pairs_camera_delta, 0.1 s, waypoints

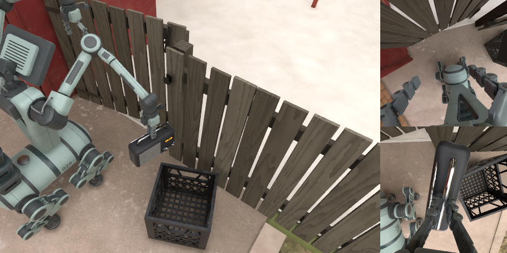R -195 40 1411, -6 63 78, 65 61 -45, 10. L -569 -449 1409, -5 63 77, 82 47 -33, 116. Camera 1663, 5 -63 -77

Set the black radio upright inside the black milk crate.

R: position x=+18 y=+15 z=-17 rotation rx=-0.2 ry=+1.0 rz=+0.5 grip=-9 | L: position x=+0 y=+0 z=+0
